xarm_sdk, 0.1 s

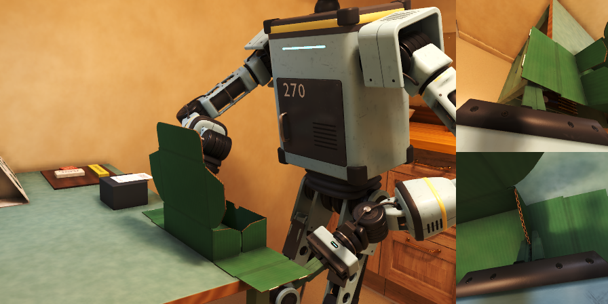R 441 -53 819, 41 2 -91, 4 -100 -1, 2. L 355 287 772, 83 -17 -53, 3 -93 36, 0. Base. Camera 923 895 1205, -53 -83 -19, -84 54 2
right.set_servo_cartesian([441.1, -52.9, 818.9, -179.6, -24.1, 2.1])
right.set_gripper_position(18)
left.set_servo_cartesian([355.2, 287.1, 772.3, 145.9, -50.4, 29.5])
left.set_gripper_position(0)
base.move(0.0, 0.0, 0.0)

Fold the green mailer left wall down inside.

right.set_servo_cartesian([441.2, -55.0, 806.0, -179.7, -24.1, 1.7])
right.set_gripper_position(1)
left.set_servo_cartesian([358.4, 287.0, 771.8, 146.0, -50.3, 29.3])
